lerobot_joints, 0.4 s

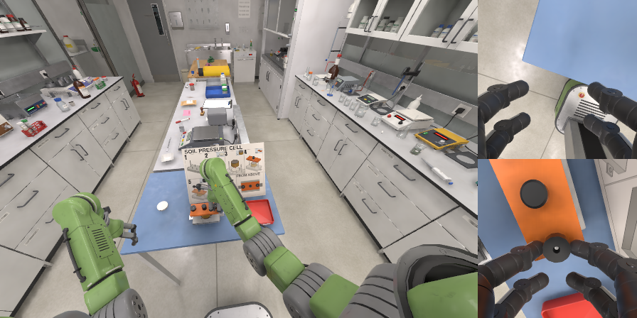R joints -28 20 27 68 117 152 162, 524 34 95, 0 0 -100, 95 -31 0, 23, tips 19 -20 147, 18 19 147, -18 16 146, -18 -17 146. L joints 33 -27 82 56 122 145 -162, 399 408 109, 0 0 -100, 33 -94 0, 56, tips 18 37 147, 18 -36 146, -18 -36 146, -18 36 146. Torso joints 765. Base. Camera 115 -9 767, 73 -9 -68, -12 -99 0
{"right_j1.pos": -27.6, "right_j2.pos": 20.3, "right_j3.pos": 26.5, "right_j4.pos": 67.5, "right_j5.pos": 116.7, "right_j6.pos": 151.6, "right_j7.pos": 162.4, "right_grip.pos": 18, "right_thumb_x.pos": 18.6, "right_thumb_y.pos": -19.8, "right_thumb_z.pos": 147.2, "right_index_x.pos": 18.4, "right_index_y.pos": 19.5, "right_index_z.pos": 147.0, "right_middle_x.pos": -18.4, "right_middle_y.pos": 16.2, "right_middle_z.pos": 146.3, "right_ring_x.pos": -18.4, "right_ring_y.pos": -17.1, "right_ring_z.pos": 146.4, "left_j1.pos": 33.5, "left_j2.pos": -26.6, "left_j3.pos": 81.9, "left_j4.pos": 56.0, "left_j5.pos": 122.3, "left_j6.pos": 145.1, "left_j7.pos": -162.1, "left_grip.pos": 45, "left_thumb_x.pos": 18.4, "left_thumb_y.pos": 36.6, "left_thumb_z.pos": 146.6, "left_index_x.pos": 18.4, "left_index_y.pos": -35.8, "left_index_z.pos": 146.5, "left_middle_x.pos": -18.4, "left_middle_y.pos": -35.8, "left_middle_z.pos": 146.4, "left_ring_x.pos": -18.4, "left_ring_y.pos": 35.8, "left_ring_z.pos": 146.4, "t1.pos": 764.7, "forward.pos": 0.0, "left.pos": 0.0, "turn_left.pos": 0.0}

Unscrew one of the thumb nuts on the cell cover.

{"right_j1.pos": -27.4, "right_j2.pos": 20.4, "right_j3.pos": 27.9, "right_j4.pos": 65.3, "right_j5.pos": 118.1, "right_j6.pos": 149.8, "right_j7.pos": 151.2, "right_grip.pos": 3, "right_thumb_x.pos": 18.6, "right_thumb_y.pos": 22.1, "right_thumb_z.pos": 118.8, "right_index_x.pos": 18.4, "right_index_y.pos": -34.5, "right_index_z.pos": 103.0, "right_middle_x.pos": -18.4, "right_middle_y.pos": -34.5, "right_middle_z.pos": 105.6, "right_ring_x.pos": -18.4, "right_ring_y.pos": 34.2, "right_ring_z.pos": 106.4, "left_j1.pos": 33.5, "left_j2.pos": -26.6, "left_j3.pos": 81.9, "left_j4.pos": 55.9, "left_j5.pos": 122.3, "left_j6.pos": 145.1, "left_j7.pos": -162.1, "left_grip.pos": 45, "left_thumb_x.pos": 18.4, "left_thumb_y.pos": 36.3, "left_thumb_z.pos": 146.2, "left_index_x.pos": 18.4, "left_index_y.pos": -36.2, "left_index_z.pos": 146.5, "left_middle_x.pos": -18.4, "left_middle_y.pos": -36.2, "left_middle_z.pos": 146.5, "left_ring_x.pos": -18.4, "left_ring_y.pos": 36.2, "left_ring_z.pos": 146.5, "t1.pos": 764.6, "forward.pos": 0.1, "left.pos": 0.0, "turn_left.pos": 0.0}
